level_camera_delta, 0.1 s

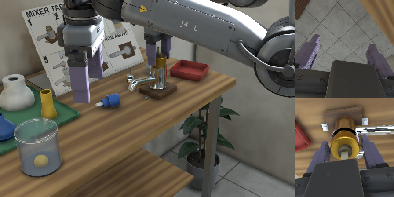R 36 478 1154, 1 100 0, -63 0 -78, 63. L -112 319 644, 0 100 0, 12 0 99, 94. Base. Camera 1453, 0 48 88, 100 0 0

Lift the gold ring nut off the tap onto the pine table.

R500500500500500500475 L500500500 B500500500
